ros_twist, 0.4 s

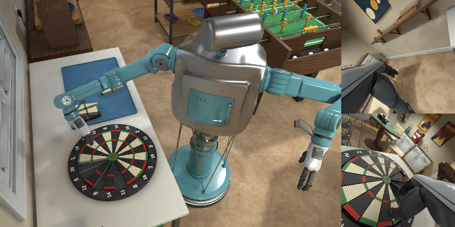R 379 -517 106, 0 0 -100, 49 87 0, 22, tips 15 21 125, 15 73 126, 6 43 73. L 353 399 271, 0 0 -100, -100 0 0, 96, tips 15 12 123, 21 -106 124, 4 -106 125. Base. Camera 984 62 1149, -64 -18 -74, -31 95 3

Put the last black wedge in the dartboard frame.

right_twist: {linear: {x: -0.219, y: -0.173, z: -0.016}, angular: {x: 0.00, y: -0.01, z: -0.47}}
right_gripper: {position: 0.021}
right_thumb: {thumb_x: 0.000, thumb_y: 0.000, thumb_z: 0.000}
right_index: {index_x: 0.000, index_y: 0.000, index_z: 0.000}
right_middle: {middle_x: 0.000, middle_y: 0.000, middle_z: 0.000}
left_twist: {linear: {x: 0.000, y: 0.000, z: 0.000}, angular: {x: 0.00, y: 0.00, z: 0.00}}
left_gripper: {position: 0.096}
left_thumb: {thumb_x: 0.000, thumb_y: 0.000, thumb_z: 0.000}
left_index: {index_x: 0.000, index_y: 0.000, index_z: 0.000}
left_middle: {middle_x: 0.000, middle_y: 0.000, middle_z: 0.000}
cmd_vel: {linear: {x: 0.000, y: 0.000}, angular: {z: 0.000}}
